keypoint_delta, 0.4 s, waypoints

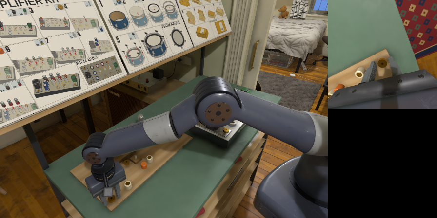R -187 623 431, 1 100 0, -78 1 -62, 37. Base. Camera 647, -1 54 84, 100 2 0

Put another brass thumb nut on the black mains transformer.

R500500500481500485520500516
